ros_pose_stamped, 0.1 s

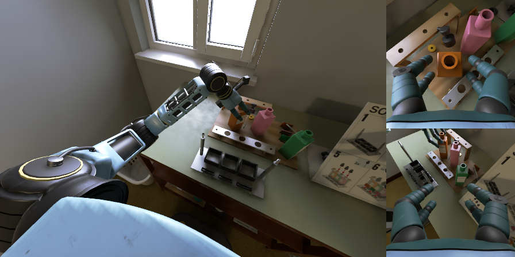R 398 -305 251, 46 62 -64, 80 -59 0, 60, tips 19 -38 131, 19 38 131, -19 38 131, -19 -38 131. L 584 43 130, 46 -45 -77, -70 -71 0, 64, tips 19 40 131, 19 -40 131, -19 -40 131, -19 40 131. Base. Camera 122 33 508, 57 28 -77, 44 -90 0
right_pose: {position: {x: 0.3985, y: -0.3048, z: 0.2513}, orientation: {x: -0.809, y: -0.408, z: -0.378, w: 0.191}}
right_gripper: {position: 0.0595}
right_thumb: {thumb_x: 0.0186, thumb_y: -0.0381, thumb_z: 0.1308}
right_index: {index_x: 0.0186, index_y: 0.0377, index_z: 0.1312}
right_middle: {middle_x: -0.0186, middle_y: 0.0377, middle_z: 0.1312}
right_ring: {ring_x: -0.0186, ring_y: -0.0377, ring_z: 0.1312}
left_pose: {position: {x: 0.5836, y: 0.0432, z: 0.1297}, orientation: {x: 0.870, y: -0.356, z: 0.316, w: 0.131}}
left_gripper: {position: 0.0638}
left_thumb: {thumb_x: 0.0186, thumb_y: 0.0399, thumb_z: 0.1310}
left_index: {index_x: 0.0186, index_y: -0.0401, index_z: 0.1314}
left_middle: {middle_x: -0.0186, middle_y: -0.0401, middle_z: 0.1314}
left_ring: {ring_x: -0.0186, ring_y: 0.0401, ring_z: 0.1314}
base: {forward: 0.0000, left: 0.0000, turn_left: 0.000}

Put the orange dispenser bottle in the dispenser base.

right_pose: {position: {x: 0.3984, y: -0.3048, z: 0.2514}, orientation: {x: -0.809, y: -0.408, z: -0.378, w: 0.191}}
right_gripper: {position: 0.0596}
right_thumb: {thumb_x: 0.0186, thumb_y: -0.0383, thumb_z: 0.1308}
right_index: {index_x: 0.0186, index_y: 0.0381, index_z: 0.1312}
right_middle: {middle_x: -0.0186, middle_y: 0.0381, middle_z: 0.1312}
right_ring: {ring_x: -0.0186, ring_y: -0.0381, ring_z: 0.1312}
left_pose: {position: {x: 0.5892, y: 0.0379, z: 0.1172}, orientation: {x: 0.869, y: -0.356, z: 0.318, w: 0.131}}
left_gripper: {position: 0.0640}
left_thumb: {thumb_x: 0.0186, thumb_y: 0.0395, thumb_z: 0.1313}
left_index: {index_x: 0.0186, index_y: -0.0405, index_z: 0.1314}
left_middle: {middle_x: -0.0186, middle_y: -0.0405, middle_z: 0.1314}
left_ring: {ring_x: -0.0186, ring_y: 0.0405, ring_z: 0.1314}
base: {forward: -0.0001, left: 0.0001, turn_left: 0.000}
